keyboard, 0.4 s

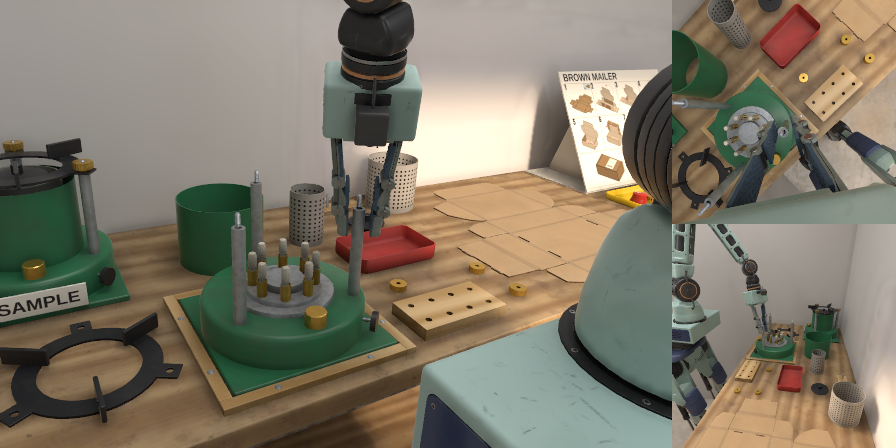R 41 240 599, 1 96 28, 100 -1 1, 26. Base. Camera 398, 2 39 92, 100 -5 0

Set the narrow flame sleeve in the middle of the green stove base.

> d1 r8 w1
